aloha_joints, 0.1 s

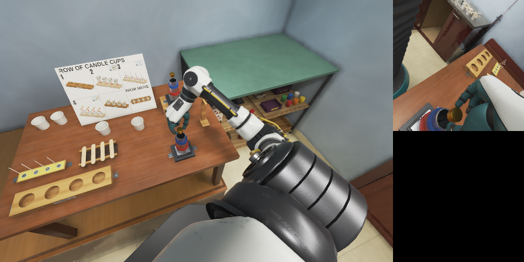R joints 14 44 107 83 -99 -59, 402 -314 177, 0 0 -100, 13 99 0, 15, tips 15 26 124, 15 69 125, 6 43 74, -9 40 66, -21 39 60. Torso joints 445. Base. Head -45 52. Camera 45 -58 721, 44 -43 -79, -70 -71 0
[0.243, 0.764, 1.863, 1.444, -1.727, -1.028, 0.16, 0.015, 0.026, 0.124, 0.015, 0.069, 0.125, 0.006, 0.043, 0.074, -0.009, 0.040, 0.066, -0.021, 0.039, 0.060, 0.445, 0.000, 0.000, 0.000, -0.780, 0.904]

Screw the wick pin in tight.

[0.222, 0.781, 1.878, 1.444, -1.686, -0.992, 0.10, 0.015, 0.031, 0.124, 0.015, 0.065, 0.125, 0.006, 0.043, 0.074, -0.010, 0.040, 0.066, -0.021, 0.039, 0.060, 0.445, 0.000, 0.000, 0.000, -0.780, 0.904]
